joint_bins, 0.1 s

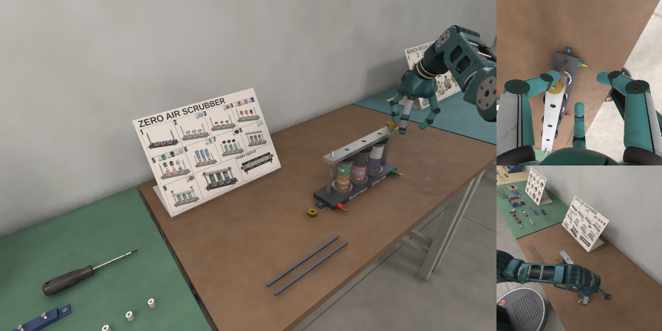R joints 47 29 76 21 -70 148, 464 -355 978, 0 0 -100, -96 26 0, 67, tips 0 -44 153, 35 20 152, -35 20 153. Torso joints 822. Base. Camera 109 435 1336, 72 -44 -53, -56 -82 -8

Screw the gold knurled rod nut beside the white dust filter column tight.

128 125 134 128 126 129 106 128 130 128 128 128 128 128 128 128 128 128 128 128
